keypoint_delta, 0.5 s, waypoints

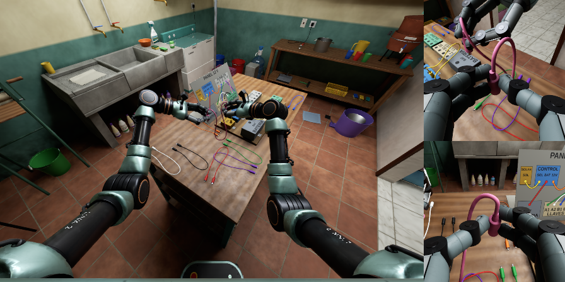R 67 425 582, -63 42 65, 68 -12 73, 5, tips 0 -13 145, 12 9 146, -12 11 147. L -25 425 527, 90 40 16, 11 13 -98, 5, tips 0 12 145, 12 -10 146, -12 -11 147. Base. Head 0 48. Camera 746, 0 74 67, 100 0 0

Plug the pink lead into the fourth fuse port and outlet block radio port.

R501500500504500503497501496t500518491i500487494m500485493 L501500500500499505501500495t500483492i500514493m500514494 B455385565
